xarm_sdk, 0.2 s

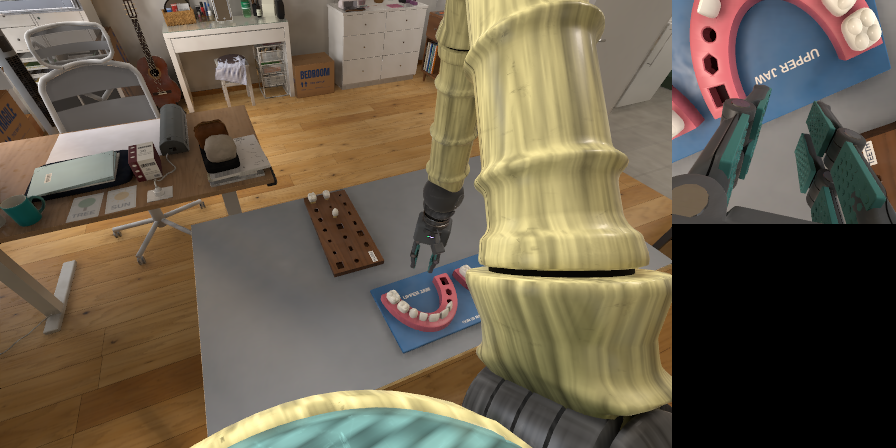R 471 -521 129, -2 1 -100, 77 63 -1, 34. Base. Head -30 45. Camera 120 -42 811, 61 -35 -71, -50 -87 0
arm.set_servo_cartesian([471.3, -521.2, 129.5, -179.5, -1.1, 129.3])
arm.set_gripper_position(255)
base.move(0.0, 0.0, 0.0)
head.move(-29.9, 44.9)

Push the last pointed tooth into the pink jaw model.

arm.set_servo_cartesian([527.1, -512.0, 128.9, -180.1, -0.8, 134.7])
head.move(-30.1, 44.9)
